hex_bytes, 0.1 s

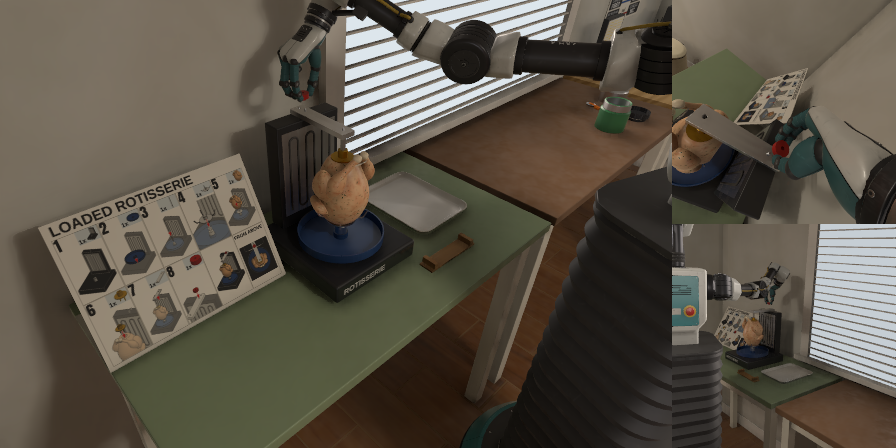R -67 405 1031, 0 100 0, -74 0 -68, 19, tips 15 29 124, 24 62 126, 6 64 125, -10 43 56, -22 42 51. Base. Camera 1609, 1 60 80, 100 -1 0

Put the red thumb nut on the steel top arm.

80D7F2840800800800F4E800800800800800800800800800800800800800800800800800800
